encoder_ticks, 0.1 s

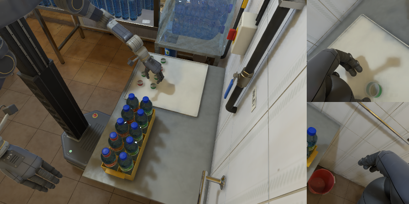R joints 88 63 -50 108 69 -97 2, 400 -430 358, 0 0 -100, 100 0 0, 96, tips 15 -12 123, 21 106 124, 4 106 125, -13 107 122, -28 104 102. L joints 82 41 -102 100 24 -56 27, 471 254 84, 0 -1 -100, -100 4 0, 50, tips 15 -14 124, 23 -79 125, 7 -79 125, -10 -40 66, -22 -39 59. Torso joints 730. Base. Camera 790 -457 995, -23 51 -83, 92 40 -1
3051,2768,1482,3282,2833,948,2069,96,15,-12,123,21,106,124,4,106,125,-13,107,122,-28,104,102,2977,2517,882,3191,2325,1411,2361,50,15,-14,124,23,-79,125,7,-79,125,-10,-40,66,-22,-39,59,730,0,0,2048

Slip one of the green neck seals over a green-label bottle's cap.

3051,2770,1483,3282,2834,947,2070,96,15,-12,123,21,106,124,4,106,125,-13,107,122,-28,104,102,2985,2502,862,3161,2307,1445,2358,51,15,-14,124,24,-79,125,7,-80,125,-10,-40,66,-21,-39,59,729,0,0,2048
